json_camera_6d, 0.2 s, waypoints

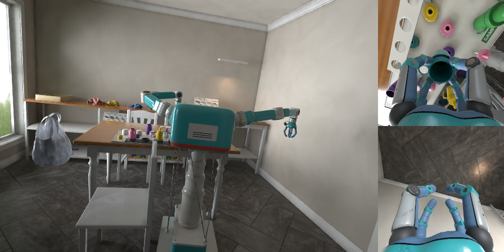R 879 87 1764, -12 98 18, 31 -13 94, 31, tips 0 -22 123, 22 0 123, 0 22 123, -22 0 123. L -92 -81 1882, 3 95 31, 98 3 -20, 42, tips 0 28 123, 28 0 123, 0 -27 123, -28 0 123. Base. Camera 509, 12 -98 -19
{"right": {"position": [0.879, 0.087, 1.764], "rotation": [-0.943, -0.172, 0.286, 0.310, -0.132, 0.942], "gripper": 0.031, "thumb": [0.000, -0.022, 0.123], "index": [0.022, 0.000, 0.123], "middle": [0.000, 0.022, 0.123], "ring": [-0.022, 0.000, 0.123]}, "left": {"position": [-0.092, -0.081, 1.882], "rotation": [0.197, -0.311, 0.930, 0.980, 0.034, -0.197], "gripper": 0.042, "thumb": [0.000, 0.028, 0.123], "index": [0.028, 0.000, 0.123], "middle": [0.000, -0.027, 0.123], "ring": [-0.028, 0.000, 0.123]}, "base": [0.000, 0.000, 0.000]}

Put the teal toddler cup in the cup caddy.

{"right": {"position": [0.879, 0.087, 1.764], "rotation": [-0.943, -0.172, 0.286, 0.310, -0.134, 0.941], "gripper": 0.031, "thumb": [0.000, -0.022, 0.123], "index": [0.022, 0.000, 0.123], "middle": [0.000, 0.022, 0.123], "ring": [-0.022, 0.000, 0.123]}, "left": {"position": [-0.138, -0.080, 1.847], "rotation": [0.301, -0.286, 0.910, 0.953, 0.052, -0.299], "gripper": 0.028, "thumb": [0.000, 0.012, 0.116], "index": [0.003, 0.000, 0.112], "middle": [0.000, -0.003, 0.112], "ring": [-0.004, 0.000, 0.112]}, "base": [0.000, 0.000, 0.000]}
